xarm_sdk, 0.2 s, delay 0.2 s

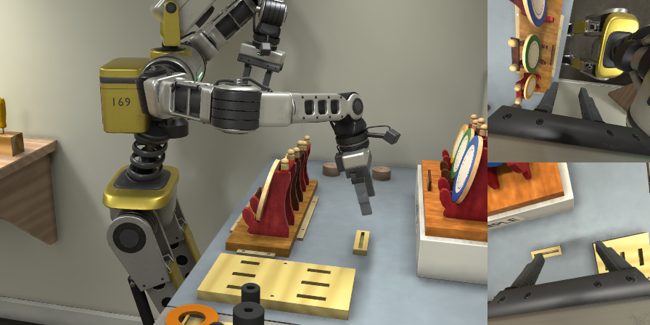R 505 -280 153, 28 -6 -96, -20 -98 0, 98. L 244 44 318, -23 5 -97, -95 20 24, 40. Base. Camera 296 -1525 640, -5 95 -31, 100 5 0
right.set_servo_cartesian([504.7, -280.5, 153.3, -179.9, -16.6, -11.8])
right.set_gripper_position(758)
left.set_servo_cartesian([244.2, 44.0, 317.8, 166.4, -0.2, -101.8])
left.set_gripper_position(310)
base.move(0.0, 0.0, 0.0)

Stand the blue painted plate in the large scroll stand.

finish()
